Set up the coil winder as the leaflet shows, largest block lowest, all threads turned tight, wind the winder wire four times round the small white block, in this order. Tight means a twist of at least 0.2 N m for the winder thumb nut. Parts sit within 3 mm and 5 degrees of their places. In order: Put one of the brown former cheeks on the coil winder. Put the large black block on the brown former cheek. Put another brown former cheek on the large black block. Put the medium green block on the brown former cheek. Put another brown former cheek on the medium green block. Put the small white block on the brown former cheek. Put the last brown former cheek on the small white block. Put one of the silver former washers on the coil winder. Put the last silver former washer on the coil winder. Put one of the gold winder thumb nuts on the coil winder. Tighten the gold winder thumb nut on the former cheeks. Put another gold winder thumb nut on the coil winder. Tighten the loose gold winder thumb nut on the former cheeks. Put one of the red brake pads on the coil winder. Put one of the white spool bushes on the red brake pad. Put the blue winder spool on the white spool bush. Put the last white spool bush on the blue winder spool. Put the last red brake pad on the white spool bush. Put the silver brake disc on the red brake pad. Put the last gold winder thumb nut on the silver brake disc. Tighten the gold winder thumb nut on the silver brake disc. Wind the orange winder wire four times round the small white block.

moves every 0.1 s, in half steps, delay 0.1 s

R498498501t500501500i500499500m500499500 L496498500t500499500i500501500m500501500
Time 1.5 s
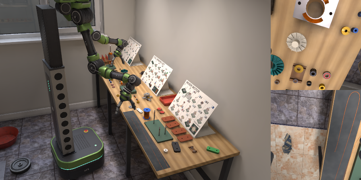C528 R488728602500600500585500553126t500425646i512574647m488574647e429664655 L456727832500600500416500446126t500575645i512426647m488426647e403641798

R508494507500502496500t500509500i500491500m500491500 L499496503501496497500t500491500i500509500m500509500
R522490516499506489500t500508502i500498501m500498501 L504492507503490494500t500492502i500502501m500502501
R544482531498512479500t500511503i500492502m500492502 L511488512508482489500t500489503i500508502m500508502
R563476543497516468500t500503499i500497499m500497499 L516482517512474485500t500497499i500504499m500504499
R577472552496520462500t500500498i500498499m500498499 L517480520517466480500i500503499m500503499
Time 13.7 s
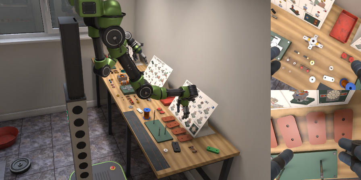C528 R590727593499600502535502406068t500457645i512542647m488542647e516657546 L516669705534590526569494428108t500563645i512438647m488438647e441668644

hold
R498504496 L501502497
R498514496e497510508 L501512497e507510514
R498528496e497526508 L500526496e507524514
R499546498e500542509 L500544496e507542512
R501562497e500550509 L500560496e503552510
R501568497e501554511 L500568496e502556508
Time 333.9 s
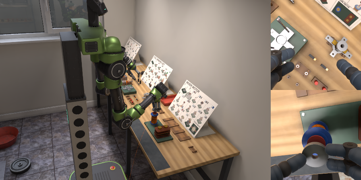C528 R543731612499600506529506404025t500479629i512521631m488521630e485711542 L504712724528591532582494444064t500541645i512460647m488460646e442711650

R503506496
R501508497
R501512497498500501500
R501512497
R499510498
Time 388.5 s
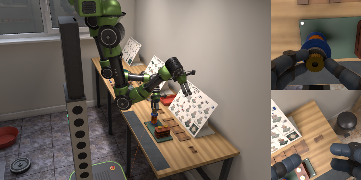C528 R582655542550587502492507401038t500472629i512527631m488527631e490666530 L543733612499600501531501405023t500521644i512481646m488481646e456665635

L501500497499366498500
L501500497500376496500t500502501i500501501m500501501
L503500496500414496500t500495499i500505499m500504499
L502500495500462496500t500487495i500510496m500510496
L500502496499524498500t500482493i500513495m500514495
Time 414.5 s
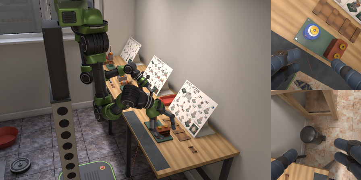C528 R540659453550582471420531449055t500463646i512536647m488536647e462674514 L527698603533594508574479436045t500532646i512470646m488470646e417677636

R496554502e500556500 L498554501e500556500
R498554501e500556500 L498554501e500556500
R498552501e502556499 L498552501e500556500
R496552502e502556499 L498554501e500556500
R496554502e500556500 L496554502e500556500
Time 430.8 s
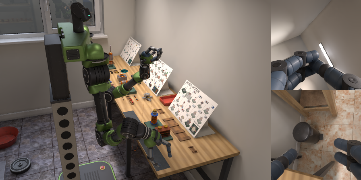C528 R540700453550582471420531449055t500463646i512536647m488536647e462717513 L536601568550437441434428521000t500498642i512496645m488496645e458706620

L495498503
hold
hold
hold
hold
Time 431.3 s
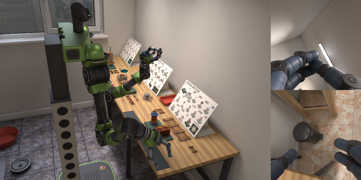C528 R540700453550582471420531449055t500463646i512536647m488536647e462717513 L535601568550437441434428521000t500498642i512496645m488496645e458706620

hold
hold
hold
hold
hold
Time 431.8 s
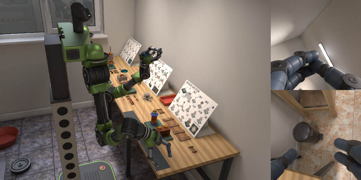C528 R540700453550582471420531449055t500463646i512536647m488536647e462717513 L535601568550437441434428521000t500498642i512496645m488496645e458706620

hold
hold
hold
hold
hold
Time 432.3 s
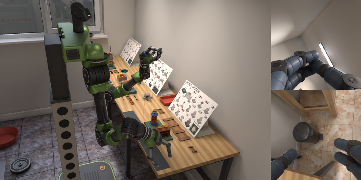C528 R540700453550582471420531449055t500463646i512536647m488536647e462717513 L535601568550437441434428521000t500498642i512496645m488496645e458706620

hold
hold
hold
L495490503
L494480505499498498500
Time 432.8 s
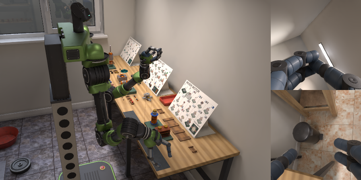C528 R540700453550582471420531449055t500463646i512536647m488536647e462717513 L535601568550437441434428521000t500498642i512496645m488496645e458706620

L495466507
L493458508498496496500
L493452508498496496500
L493452508496496497500
L493452508496496497500
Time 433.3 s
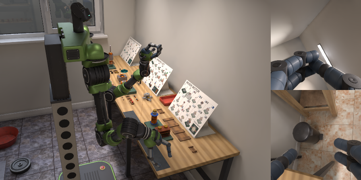C528 R540700453550582471420531449055t500463646i512536647m488536647e462717513 L535595569550436442432429520000t500498642i512496645m488496645e461704619

L491450509496496497500
L491450509
L491448509498498496500
L493450508499498498500
L493450508499496498500
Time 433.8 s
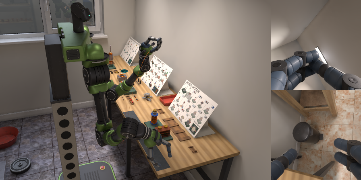C528 R540700453550582471420530449055t500463646i512536647m488536647e462717513 L534586571550434445431431520000t500498642i512496645m488496645e466701618

L495452507
L496452509
L497456508t500488492i500512494m500513494
L497460506t500494496i500507497m500507497
L496468505503498501500t500500499i500502499m500502499
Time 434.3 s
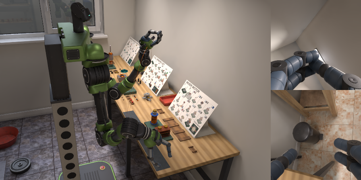C528 R540700453550582471420530449055t500463646i512536647m488536647e462717513 L534576572551433446430431520000t500498643i512496645m488496645e471696616

L496472505t500504501i500498501m500498501
L494474505t500503501
L496476505i500498500
hold
L496490502i500499500
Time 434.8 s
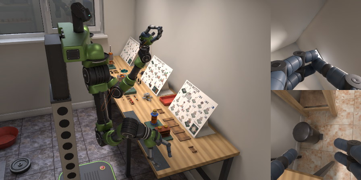C528 R540700453550582471420530449055t500463646i512536647m488536647e462717513 L534571573551433446430431518000t500502643i512494646m488494646e474693615

hold
hold
hold
hold
hold
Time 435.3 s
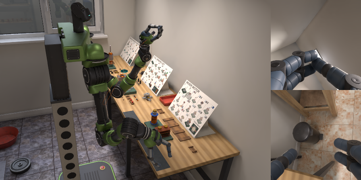C528 R540700453550582471420530449055t500463646i512536647m488536647e462717513 L534570573551433446430431518000t500502644i512494646m488494646e475692615

hold
hold
hold
hold
Li500501500
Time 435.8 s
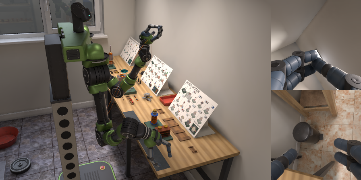C528 R540700453550582471420530449055t500463646i512536647m488536647e462717513 L534570573551433446430431518000t500502644i512494646m488494646e475692615

hold
hold
hold
hold
hold
